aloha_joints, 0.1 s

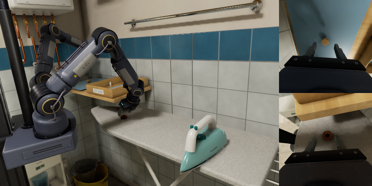R joints -9 51 -9 96 -143 -47 52, 462 -28 926, -14 62 -77, 97 22 0, 62. L joints 21 20 -20 78 -9 70 -18, 406 526 1091, 0 0 -100, 33 -94 0, 61. Torso joints 588. Base. Camera 43 -1079 1354, 43 86 -27, 88 -47 -8
[0.371, 0.351, -0.344, 1.368, -0.159, 1.218, -0.308, 0.55, -0.154, 0.896, -0.158, 1.679, -2.492, -0.824, 0.910, 0.56, 0.588, 0.000, 0.000, 0.000]

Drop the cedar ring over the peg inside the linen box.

[0.372, 0.351, -0.344, 1.368, -0.158, 1.218, -0.309, 0.55, -0.152, 0.945, -0.140, 1.679, -2.437, -0.748, 0.906, 0.56, 0.588, 0.000, 0.000, 0.000]
